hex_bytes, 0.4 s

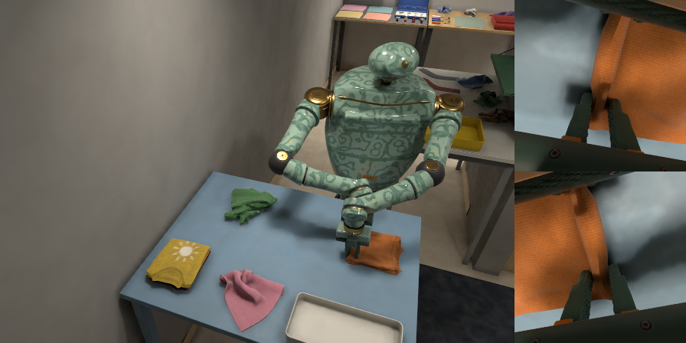R 359 1053 1004, 8 100 -3, -93 9 36, 22. L 324 1053 907, 8 100 -3, 93 -9 -35, 21. Base. Camera 1072, -1 60 80, 100 2 0

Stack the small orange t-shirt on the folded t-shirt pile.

7FA7CA8007FA800800E3B80083B80B8057FB7F3E45800800800
